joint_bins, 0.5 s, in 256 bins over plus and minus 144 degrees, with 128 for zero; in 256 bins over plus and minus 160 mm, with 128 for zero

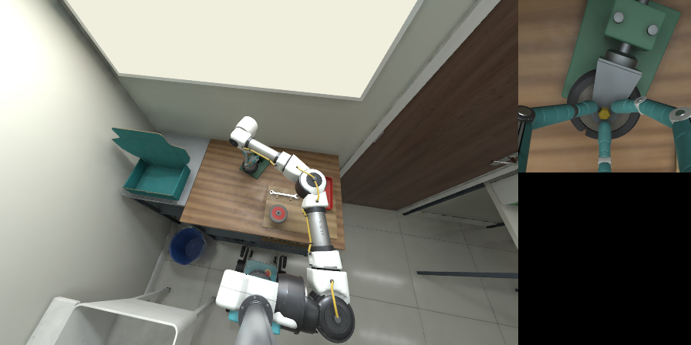R joints 98 -9 -88 62 93 -93 -166, 628 192 102, -1 0 -100, -54 -84 0, 20, tips 0 -16 200, 14 8 199, -14 8 200. Torso joints 302. Camera 107 14 970, 47 11 -87, 23 -97 0

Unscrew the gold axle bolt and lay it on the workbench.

129 128 127 128 129 129 159 31 128 127 128 128 128 128 128 128 128 127
